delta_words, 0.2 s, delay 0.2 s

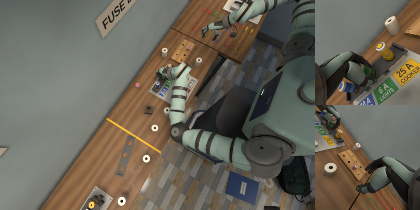R 307 709 628, 0 100 0, -93 0 37, 47, tips 12 10 105, 18 69 106, 3 69 106. L 52 820 433, -1 100 2, 85 2 -52, 30, tips 13 -18 104, 18 -60 105, 3 -62 105. Base. Camera 860, 2 95 30, 100 -2 0

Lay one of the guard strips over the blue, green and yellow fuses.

R right 0 tipaway 0 open 1t500500500i500500500m500500500 L down 1 open 18t500510500i500492500m500493500 B500500500
